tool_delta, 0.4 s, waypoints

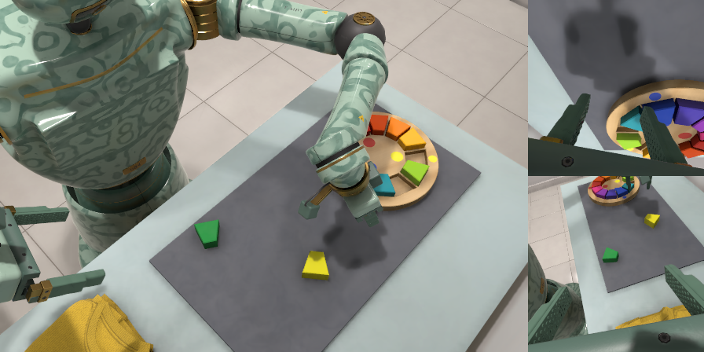R -256 588 282, 64 63 43, 59 -5 -80, 110. L 182 751 441, 36 92 14, -35 0 94, 60. Base. Camera 1600, 0 83 56, 100 0 0

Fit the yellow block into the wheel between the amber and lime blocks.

R500500500500500500500 L622454460519506549500 B500500500
